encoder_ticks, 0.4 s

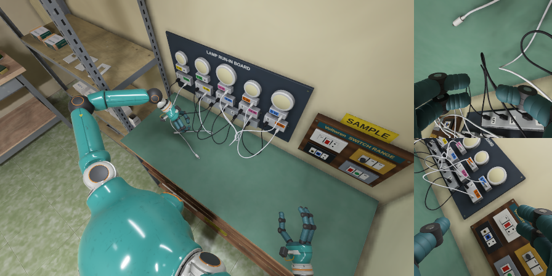R joints 50 130 -87 131 68 65 44, 381 -367 259, 80 60 7, 27 -46 85, 79, tips 0 -48 146, 12 47 147, -12 48 147. L joints 103 91 -88 108 123 -48 -111, 511 234 168, 23 -53 -82, 78 60 -18, 26, tips 0 22 130, 12 -21 131, -12 -21 131. Torso joints 435. Base. Camera 93 -286 1024, 40 39 -83, 61 -79 -7
2614,3527,1060,3539,2821,2793,2548,79,0,-48,146,12,47,147,-12,48,147,3225,3088,1049,3282,3442,1499,783,26,0,22,130,12,-21,131,-12,-21,131,435,0,0,2048

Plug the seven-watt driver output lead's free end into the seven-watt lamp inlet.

2614,3527,1060,3539,2821,2794,2548,80,0,-48,146,12,48,147,-12,47,146,3155,3012,1062,3253,3495,1474,572,26,0,22,130,12,-21,131,-12,-20,131,435,0,0,2048
